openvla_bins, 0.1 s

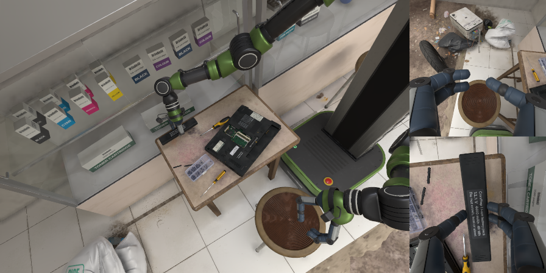R -131 -30 1074, -1 57 82, -51 -71 48, 34, tips 0 -27 144, 12 25 147, -12 24 146. L 284 259 638, -46 70 54, -51 -71 48, 25, tips 0 22 130, 12 -20 131, -12 -20 130. Camera 1608, -18 -46 -87

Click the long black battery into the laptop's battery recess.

143 130 124 129 126 125 39 128 128 128 128 128 128 128 128 128 128 128 128 128 128 128 50 128 128 128 128 128 128 128 128 128
